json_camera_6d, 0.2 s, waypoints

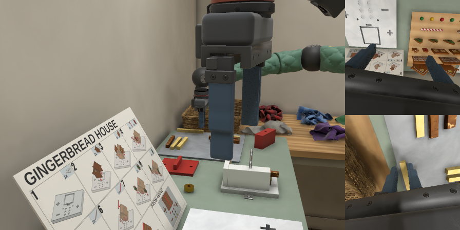R 131 41 1428, 2 97 25, -26 25 -93, 22. L 73 15 356, 2 97 25, -43 24 -87, 110. Base. Camera 453, -2 -97 -25
{"right": {"position": [0.131, 0.041, 1.428], "rotation": [0.965, 0.049, -0.258, -0.262, 0.249, -0.932], "gripper": 0.022}, "left": {"position": [0.073, 0.015, 0.356], "rotation": [0.902, 0.091, -0.422, -0.431, 0.239, -0.870], "gripper": 0.110}, "base": [0.000, 0.000, 0.000]}

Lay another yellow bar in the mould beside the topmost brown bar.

{"right": {"position": [0.130, 0.041, 1.427], "rotation": [0.965, 0.049, -0.258, -0.262, 0.248, -0.933], "gripper": 0.022}, "left": {"position": [0.073, 0.015, 0.356], "rotation": [0.902, 0.091, -0.422, -0.431, 0.239, -0.870], "gripper": 0.110}, "base": [0.000, 0.000, 0.000]}
